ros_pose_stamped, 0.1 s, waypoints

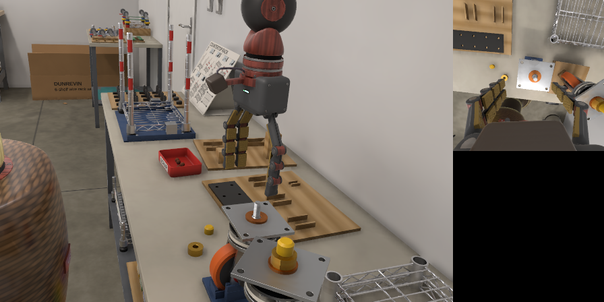R 528 -57 237, 0 0 -100, 31 -95 0, 106. Base. Camera 337 -684 542, 20 90 -38, 98 -19 7
pose: {position: {x: 0.5280, y: -0.0572, z: 0.2368}, orientation: {x: 0.988, y: 0.154, z: 0.002, w: 0.001}}
gripper: {position: 0.1062}
base: {forward: 0.0000, left: 0.0000, turn_left: 0.000}

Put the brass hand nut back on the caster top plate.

pose: {position: {x: 0.5119, y: -0.0324, z: 0.2403}, orientation: {x: 0.964, y: 0.265, z: -0.003, w: -0.001}}
gripper: {position: 0.0741}
base: {forward: 0.0006, left: 0.0001, turn_left: 0.000}
